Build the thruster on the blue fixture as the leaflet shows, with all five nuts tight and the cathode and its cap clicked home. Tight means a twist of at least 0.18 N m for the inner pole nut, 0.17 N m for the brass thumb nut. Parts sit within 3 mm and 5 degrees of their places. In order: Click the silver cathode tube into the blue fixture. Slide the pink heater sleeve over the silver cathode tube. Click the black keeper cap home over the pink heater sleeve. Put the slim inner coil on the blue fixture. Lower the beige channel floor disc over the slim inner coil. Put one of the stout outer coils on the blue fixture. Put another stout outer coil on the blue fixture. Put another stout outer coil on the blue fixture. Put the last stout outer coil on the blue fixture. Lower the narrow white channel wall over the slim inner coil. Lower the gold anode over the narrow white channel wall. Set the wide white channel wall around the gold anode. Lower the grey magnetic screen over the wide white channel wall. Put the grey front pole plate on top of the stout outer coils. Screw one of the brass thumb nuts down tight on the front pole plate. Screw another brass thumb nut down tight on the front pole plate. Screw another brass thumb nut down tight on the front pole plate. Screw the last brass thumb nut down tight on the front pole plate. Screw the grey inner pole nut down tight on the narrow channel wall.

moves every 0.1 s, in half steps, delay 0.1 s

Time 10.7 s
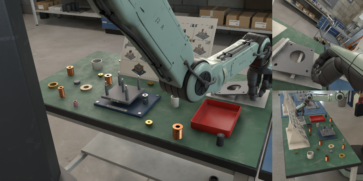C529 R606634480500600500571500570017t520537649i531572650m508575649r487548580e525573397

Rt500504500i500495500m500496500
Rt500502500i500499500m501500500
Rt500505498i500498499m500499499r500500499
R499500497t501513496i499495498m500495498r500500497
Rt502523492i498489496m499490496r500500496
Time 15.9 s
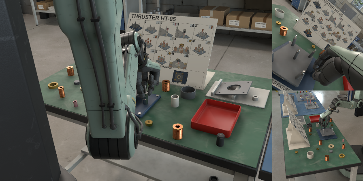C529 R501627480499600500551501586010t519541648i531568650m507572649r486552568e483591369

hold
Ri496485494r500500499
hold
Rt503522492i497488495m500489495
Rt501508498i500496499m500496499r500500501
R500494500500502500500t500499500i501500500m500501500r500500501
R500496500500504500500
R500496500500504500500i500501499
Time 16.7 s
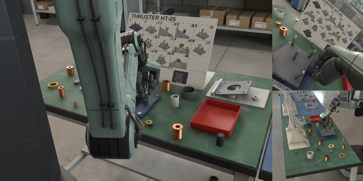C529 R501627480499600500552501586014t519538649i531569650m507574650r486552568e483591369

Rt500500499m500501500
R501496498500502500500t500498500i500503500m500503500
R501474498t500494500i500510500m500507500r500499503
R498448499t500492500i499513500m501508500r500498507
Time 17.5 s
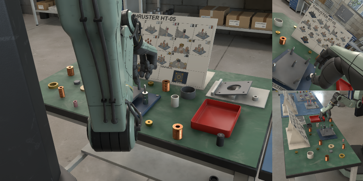C529 R495608481499600501552500586032t519531648i531582650m508582650r487548578e483590375

R389488505497488501500
R386496506500486500500r500500501
R388502507500484500500
R389506505499484502500
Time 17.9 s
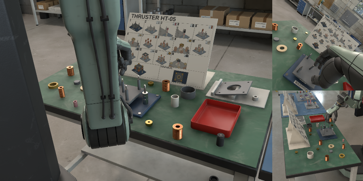C529 R470607482500600500543500591031t519531648i531582650m508581650r487548580e478589378

R389514505499484502500
R390524506500484500500
R399540507500486500500
R409554505499488502500
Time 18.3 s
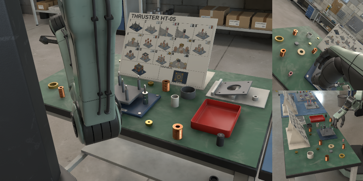C529 R446612484501600500532500595031t519531648i531582650m508581650r487548580e472588381

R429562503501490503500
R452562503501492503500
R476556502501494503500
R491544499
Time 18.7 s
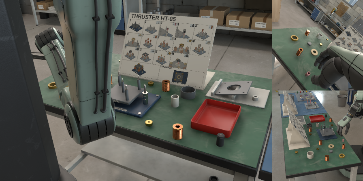C529 R434625484500600500526500597031t519531648i531582650m508581650r487548580e470588380

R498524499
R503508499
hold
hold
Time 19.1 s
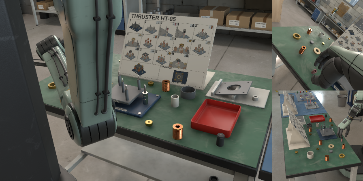C529 R434629484500600500526500597031t519531648i531582650m508581650r487548580e471588379

hold
R500484500
R500468500
R500454500
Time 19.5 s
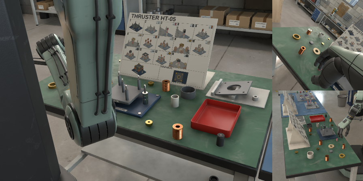C529 R434625484499600500526500597031t519531648i531582650m508581650r487548580e470588380

R500446500
R500448500
R500458500
R500478500
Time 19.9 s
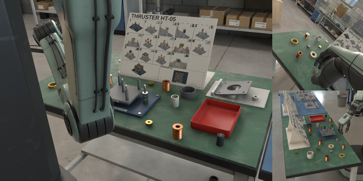C529 R434614484499600500526500597031t519531648i531582650m508581650r487548580e469587382

R500494500
hold
hold
R511496509
R526498519
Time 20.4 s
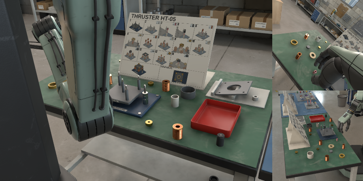C529 R435613484500600500526500597031t519531648i531582650m508581650r487548580e469587383

R540520527
R546542533
R541554528
R530552520501500498500
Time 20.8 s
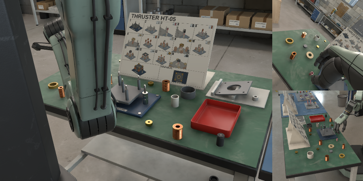C529 R443619491499600500526501597031t519531648i531582650m508581650r487548580e472587384

R517546510
R507536504
R502520501
R500506500
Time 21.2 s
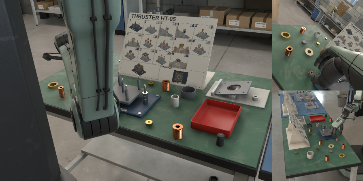C529 R446628493500600500526500597031t519531648i531582650m508581650r487548580e473587383

hold
hold
R497514501t500503500i500498500m500497500
R494526503t500504500i500496500m500495500
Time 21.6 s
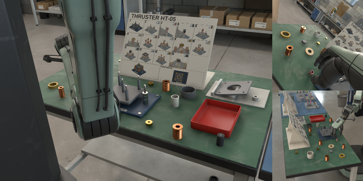C529 R446630493500600500526500597030t519531648i531581650m508581650r487548580e473587383

R494530503
R495526501t500504500i500496500m500496500
R497520501i500496500
R500516500t501504499i499498500m500498499r500500499
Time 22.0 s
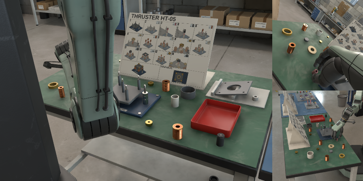C529 R445636493500600500526500597020t519536648i531576650m508575650r487548580e472587383

Rt500499500i499500500m500499500r500500501
Rt500501500i499500500r500500501
Rt501509498i500495499m500495499r500500498
R500500500t500499500i501500500m500500501r500500499
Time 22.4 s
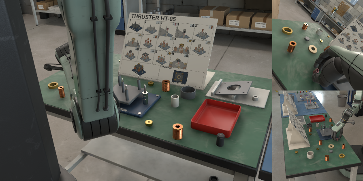C529 R445637493500600500526500597016t520539648i530575649m508574649r487548580e472587383

Rt500501501i501498501m500499501
Rt499499502i500498501m500497501r500500501
Ri500496500m500495500
Rt500505500i500494500m500494500
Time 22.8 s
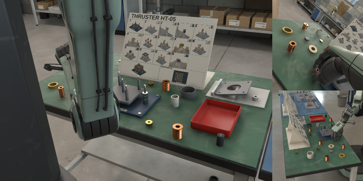C529 R445637493500600500526500597011t519540649i531571650m508570650r487548579e472587383

Rt500506500i500494500m500494500
Rt500501500i500495500m500499500
Rt500503499m500498499
Rt500508498i499497499m500496498r500500498
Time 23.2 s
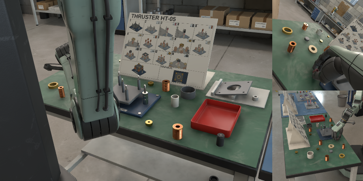C529 R445637494500600500526500597007t519541650i531567651m508568651r487548579e472587383

R500498500t500508498i499499499r500500496
R503480502500502500500t500506498
R510456503i499498499r500500497
R525432509500504500500r500501497
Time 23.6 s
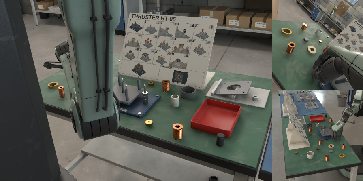C529 R446632494500600500527500596006t520542649i531568650m509567651r487548575e472587384

R540418514500508500500
R556412516500510500500i500497499
R568416514498512499500t500506498
R585430500498512499500t500507498r500501499
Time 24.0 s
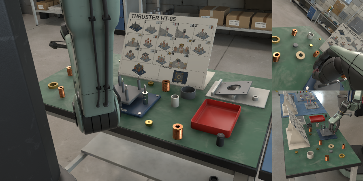C529 R458614497500600500534500594006t520542649i531567650m509567651r487549573e474586389

R597446484500514500500r500501498
R603466469500514500500
R606482460498514499500
R605496454498514499500
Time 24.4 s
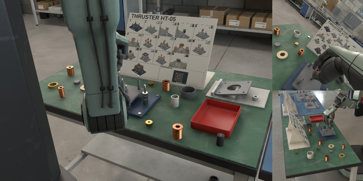C529 R480605491499600501543500590006t520542649i531567650m509567651r487550571e479587385

R600504454499512497500
R589512457499508497500
R574518464498506499500
R546526476498506499500
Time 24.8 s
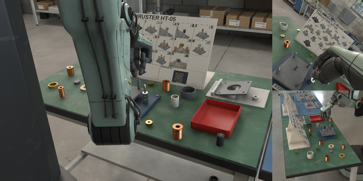C529 R499607481499600500549500587006t520542649i531567650m509567651r487550571e484589376

R522530490
R506522497
hold
hold
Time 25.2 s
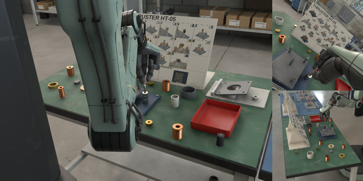C529 R502612480500600500550500586006t520542649i531567650m509567651r487550571e484590373

hold
R500502500503500495500
R500506500503500490500
R498514499502500492500
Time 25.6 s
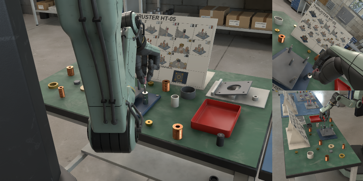C529 R502612480503600501550497586006t520542649i531567650m509567651r487550571e483590372

R498520499
R501522498
R501524498
R500526500
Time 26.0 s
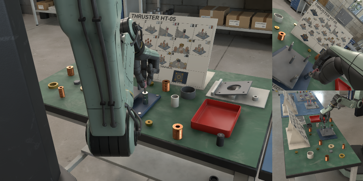C529 R502617480505600502550496586006t520543649i531567650m509567651r487550571e483590370

R500524500
R500520500
R500514500
R500508500
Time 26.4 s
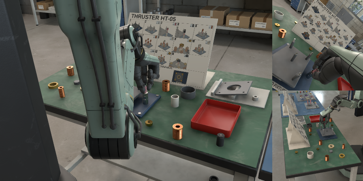C529 R502621480505600502550496586006t520543649i531567650m509567651r487550571e483591368

hold
hold
Rt501505499i499498499
R500500500500502500500t500502500i500499500m500499500
R500500500500504500500t500499500i500501500m500501500
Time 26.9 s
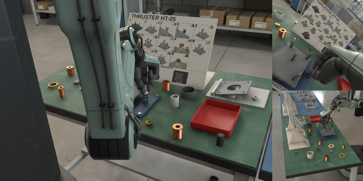C529 R502622480505600502550496586006t520542649i531567650m509567651r487550571e483591368

R500500500500504500500
R500502500500504500500t500499500i500501500m500501500
Rt500499500i500501500m500501500
R500498500500502500500t500497500i500504500m500503500
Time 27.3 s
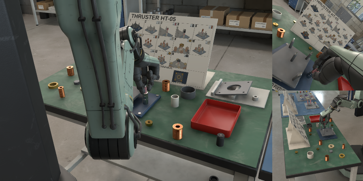C529 R502622480505600502553496585009t520541649i531569650m509569651r487550571e483591368

R500492500500504500500t500494500i500508500m500509500r500499502
R500470500t500491500i500510500m500511499r500499505
R504448498500502500500t500489500i500511500m500512499r500499506
R523442476500510500500t500489500i500511500m500510500r500499505
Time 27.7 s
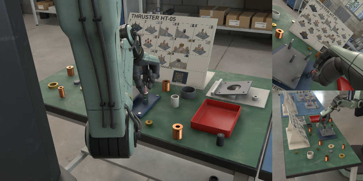C529 R502617480505600502555496584025t519534649i531577650m509578650r487549575e483590370

R544452451501520503500t500492500i500509500m499508500r500499504
R561476429501532503500
R574500416499544502500
R579512411499552502500m500501500
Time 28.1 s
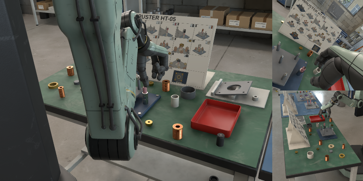C529 R512609468503600502569496572044t519525649i531588650m508587650r487548579e483591364

R579516414499556502500
R579518414499560502500
R579518411499562502500
R579516411499562502500
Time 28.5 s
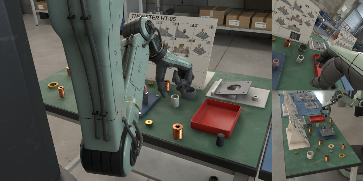C529 R529612449501600502593498536045t519524649i531588650m508588650r487548580e482591356

R580518412497560501500
R580520412497556501500
R577522415498550499500
R566526425497540498500
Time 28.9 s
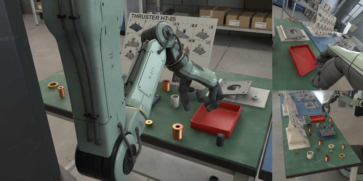C529 R546616429500600502600501494045t519524649i531588650m508588650r487548580e481591354

R554532439497530498500
R534538462498518499500
R514538483498508499500
R503524495
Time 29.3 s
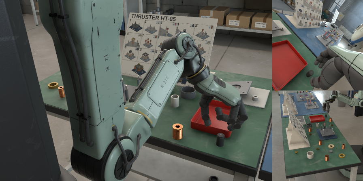C529 R556624418499600501597501475045t519524649i531588650m508588650r487548580e479591353

hold
R500502500
hold
R500502500t500503500i499498500m500498500
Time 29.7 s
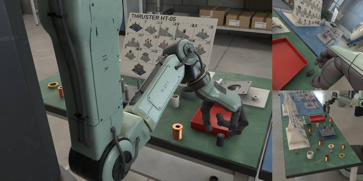C529 R556626418500600500597500474045t519524649i531588650m508588650r487548580e479591352

R502514504t500506500i499494500m500495500
R506528506500502500500t500506500m500495500
R506532506t500506500i500494500m500495500
R504530505t500505500i500494500m500495500
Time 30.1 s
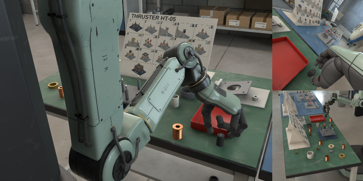C529 R557630419500600500596500474034t520530649i530583650m508583650r487548580e480591353

R501524503t500505500i500494500m500495500
R500518500t500505500i500494500m500495500
R500510500t500505500i500494500m500495500
Rt500505500i500494500m500495500
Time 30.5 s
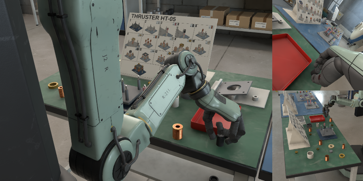C529 R557635419500600500596500474022t520536649i530576650m508577650r487548580e479591352

Rt500505500i500494500m500495500
Rt500501500i500499500m500495500
Rm500498499
Rt500506498i500496499
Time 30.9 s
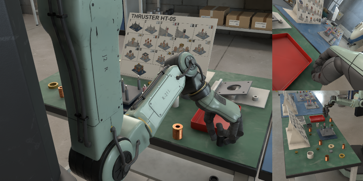C529 R557635419500600500596500474016t520537650i531572651m508572651r487548580e479591352

Rt501511497i499494498m500498498r500500497
Rr500500496
Rt501510497i499494498m500496498
R500498500t502516495i499492497m500493497r500500496
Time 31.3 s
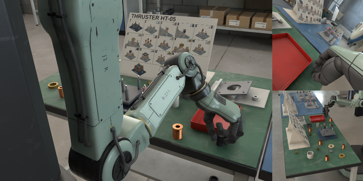C529 R557635419500600500596500474014t519539649i531571650m508573650r487548576e479591352

Rt502519494i498490497m500491497
R500496500t502520494i498489497r500500497
R499494502i498489496m499491496r500501497
R494480506500496500500r500501497
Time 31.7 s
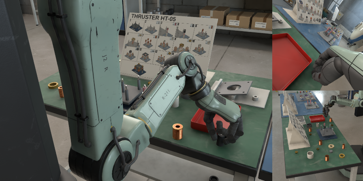C529 R557634419500600500596500474012t519540648i531570650m508573650r487548573e479591352

R488464514500492500500m499490496r500501497
R468456535500482500500t503521493r500501497
R448456558500470500500t503522492m500490496
R434460571500460500500t504524492i497488496r500501498
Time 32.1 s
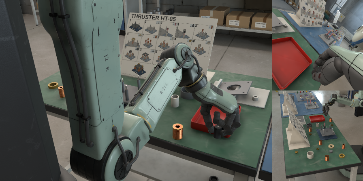C529 R552626425500600500599500484012t519540649i531570650m508572650r487550569e480591353

R428464576499452502500t504525491m500488495r500502499
R426466580499446502500i497487495
R426468580501442503500
R425468582502440501500
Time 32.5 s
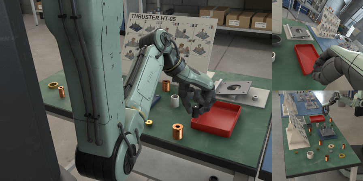C529 R537618442501600499598499521011t520541648i531570650m508572650r487552567e482591356

R428468581502440501500
R428468581501442503500
R426468580501444503500
R426470580501448503500
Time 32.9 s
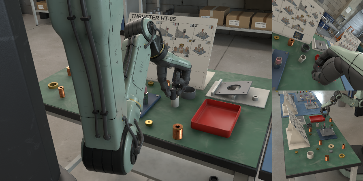C529 R521611460501600499579500561011t520541649i531570650m508572650r487552567e484591363

R429474579501452503500
R436480572503462502500
R446492559503472502500
R464510539501482503500
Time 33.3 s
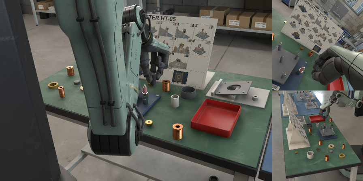C529 R506606476501600500556500583011t520541649i531570650m508572650r487552567e484590374

R481524521501490503500
R495518509
hold
hold
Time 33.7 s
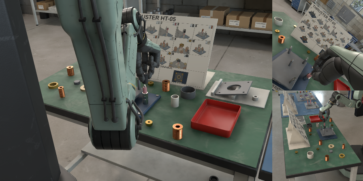C529 R502610480500600500550500586011t520541649i531570650m508572650r487552567e484590375

hold
R498502499502500501500
R497506498506500501500
R498514496
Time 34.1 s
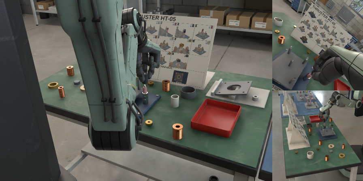C529 R502610480499600501550499586011t520541649i531570650m508572650r487552567e484590373

R499520497
R500522500
R499524502
R500526500
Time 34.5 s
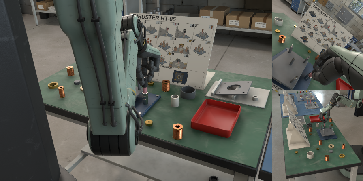C529 R502614480499600503550498586011t520541649i531570650m508572650r487552567e484590370

R501526498
R501520498
R500514500
R500510500
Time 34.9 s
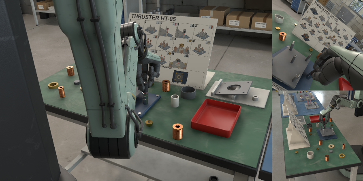C529 R502619480499600503550498586011t520541649i531570650m508572650r487552567e483591369

R500510500
R500514500
R500516500
hold
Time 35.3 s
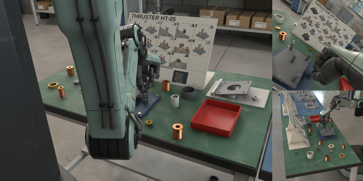C529 R502620480499600503550497586011t520540649i531570650m508572649r487552567e483591368

hold
R500508500
R500502500
R500498500
R500496500
